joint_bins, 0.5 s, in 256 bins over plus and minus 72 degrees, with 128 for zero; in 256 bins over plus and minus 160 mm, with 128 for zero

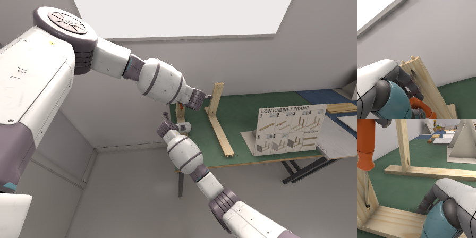R joints 32 0 -39 84 -33 -94 125, 722 -5 820, 53 9 -84, 15 -99 -1, 34, tips 22 20 153, 23 94 155, 9 56 79. L joints 110 14 -127 98 -140 82 -48, 768 4 1025, 35 9 -93, -82 -46 -35, 11, tips 24 -43 152, 34 -78 155, 8 -70 153. Torso joints 557. Base. Head 2 46. Camera 123 3 1538, 70 3 -72, 4 -100 0

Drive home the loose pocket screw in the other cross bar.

128 128 128 128 128 128 128 41 128 128 128 128 128 128 128 128 128 131 146 125 135 98 80 76 0 128 128 128 128 128 128 128 128 128 127 128 128 128 128 128
